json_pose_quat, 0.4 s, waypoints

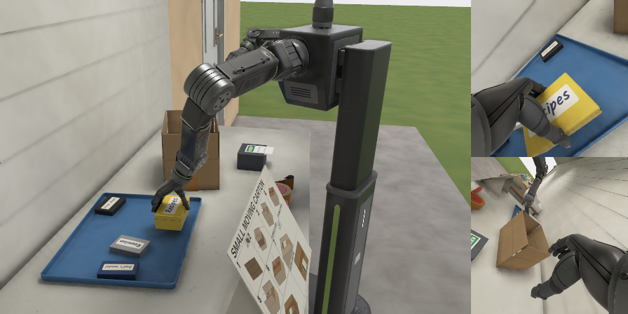R 558 -231 354, 14 35 -93, -11 94 33, 70, tips 13 -2 104, 17 80 105, 4 81 105, -10 82 102, -23 82 89. L 296 454 73, -11 -6 -99, -86 -49 13, 81, tips 13 10 103, 17 -86 105, 3 -82 105, -10 -81 102, -24 -87 86. Base. Camera -535 1272 746, 54 -75 -40, -81 -59 1
{"right": {"position": [0.558, -0.231, 0.354], "rotation": [0.079, -0.042, 0.981, 0.173], "gripper": 0.070, "thumb": [0.013, -0.002, 0.104], "index": [0.017, 0.080, 0.105], "middle": [0.004, 0.081, 0.105], "ring": [-0.010, 0.082, 0.102], "little": [-0.023, 0.082, 0.089]}, "left": {"position": [0.296, 0.454, 0.073], "rotation": [0.055, 0.863, -0.502, -0.032], "gripper": 0.081, "thumb": [0.013, 0.010, 0.103], "index": [0.017, -0.086, 0.105], "middle": [0.003, -0.082, 0.105], "ring": [-0.010, -0.081, 0.102], "little": [-0.024, -0.087, 0.086]}, "base": [0.000, 0.000, 0.000]}

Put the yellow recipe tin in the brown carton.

{"right": {"position": [0.557, -0.232, 0.354], "rotation": [0.080, -0.042, 0.981, 0.173], "thumb": [0.012, -0.002, 0.104], "middle": [0.004, 0.080, 0.105], "ring": [-0.011, 0.082, 0.102]}, "left": {"position": [0.339, 0.439, 0.176], "rotation": [0.048, 0.829, -0.557, -0.030], "gripper": 0.065, "thumb": [0.014, -0.037, 0.101], "index": [0.017, -0.066, 0.109], "middle": [0.004, -0.070, 0.105], "ring": [-0.010, -0.075, 0.103], "little": [-0.024, -0.088, 0.085]}}
